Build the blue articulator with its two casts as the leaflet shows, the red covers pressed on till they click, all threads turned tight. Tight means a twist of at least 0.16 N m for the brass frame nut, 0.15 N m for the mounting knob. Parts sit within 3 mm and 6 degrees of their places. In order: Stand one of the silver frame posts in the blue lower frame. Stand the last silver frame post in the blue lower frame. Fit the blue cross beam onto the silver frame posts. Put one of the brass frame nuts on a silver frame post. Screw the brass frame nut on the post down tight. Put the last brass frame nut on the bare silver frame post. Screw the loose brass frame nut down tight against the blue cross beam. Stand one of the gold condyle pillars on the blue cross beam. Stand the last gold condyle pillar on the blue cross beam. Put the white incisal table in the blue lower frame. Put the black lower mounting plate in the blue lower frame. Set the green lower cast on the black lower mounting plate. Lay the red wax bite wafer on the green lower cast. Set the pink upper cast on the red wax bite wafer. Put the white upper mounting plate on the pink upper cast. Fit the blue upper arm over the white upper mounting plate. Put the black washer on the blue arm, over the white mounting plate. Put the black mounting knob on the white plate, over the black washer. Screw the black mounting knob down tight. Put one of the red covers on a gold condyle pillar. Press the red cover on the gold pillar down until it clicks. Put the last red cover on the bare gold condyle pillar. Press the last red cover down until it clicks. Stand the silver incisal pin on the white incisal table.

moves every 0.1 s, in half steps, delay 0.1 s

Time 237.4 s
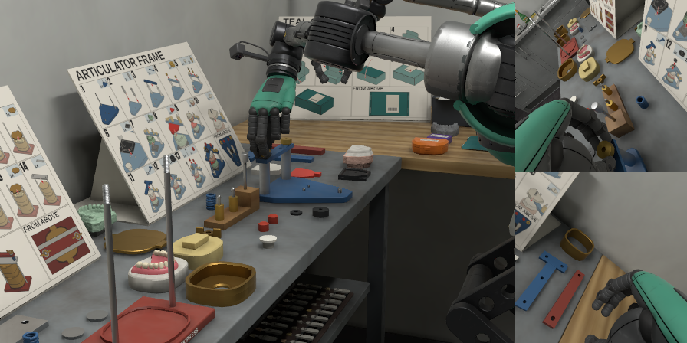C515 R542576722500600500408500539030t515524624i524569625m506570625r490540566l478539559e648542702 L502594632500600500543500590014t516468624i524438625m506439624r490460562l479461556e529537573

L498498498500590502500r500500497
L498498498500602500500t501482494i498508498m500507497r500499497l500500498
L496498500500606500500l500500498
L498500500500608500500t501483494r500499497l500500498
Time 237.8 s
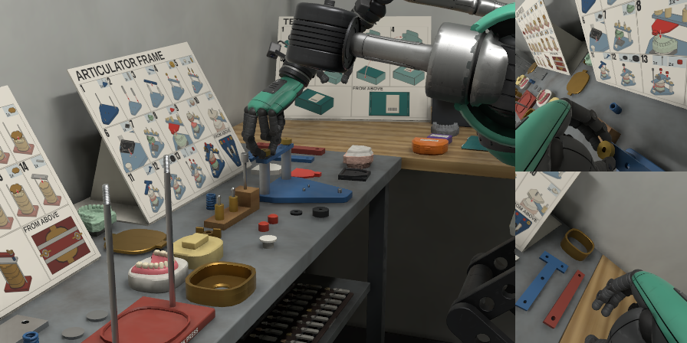C515 R542576722500600500408500539030t515524624i524569625m506570625r490540566l478539559e648542702 L502594632500600500586500550014t516468624i523438625m506440624r490460559l479460553e523535562

L498498500502608500500t501484495i499507498m500506498l500499498
L498498500502608500500t500485495m500505498r500499498
L498498500500606500500t500486496
L500500500500606500500i500506498r499499499l500499499e487502413
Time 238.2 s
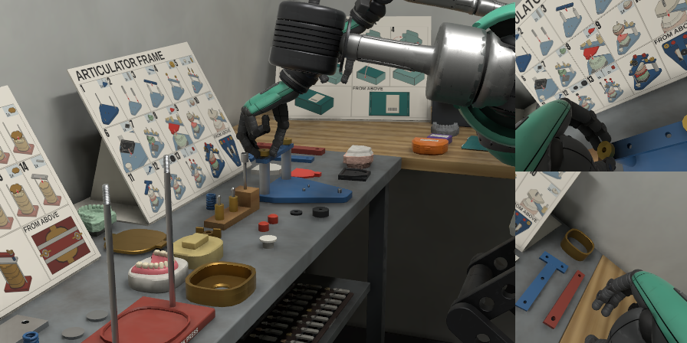C515 R542576722500600500408500539030t515524624i524569625m506570625r490540566l478539559e648542702 L502594632500600499594500467015t515468624i523438625m506439625r490458556l479459551e516533539

L500500502500606500500t500487496m500504498r499498499
L500498500502604498500l500499500
L500498500502600498500t500488496
L502498502502594500500
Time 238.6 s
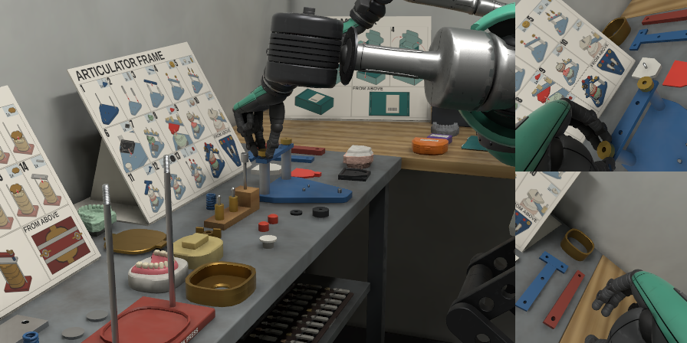C515 R542576722500600500408500539030t515524624i524569625m506570625r490540566l478539559e647542702 L502594632500600499555499416015t515468624i524438625m506439625r490457556l478458551e515535528

L502498502502592500500
L502498502500592500500t501486496i499507498m500506498
L502498500500594500500t501484495i499508498m500507498e497556532
L502498500500598500500
